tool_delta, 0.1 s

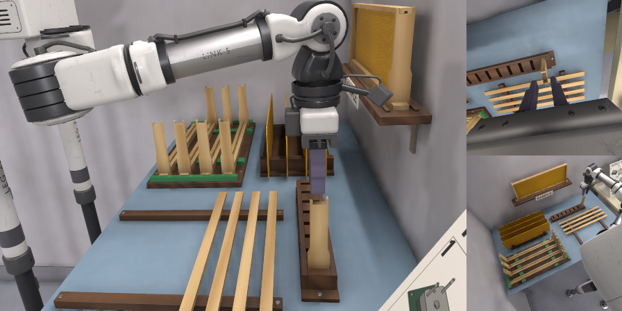R 108 263 541, 0 100 0, -12 0 -99, 25. Base. Camera 458, -3 36 93, 100 7 0

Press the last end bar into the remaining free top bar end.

R501500512 B500500500
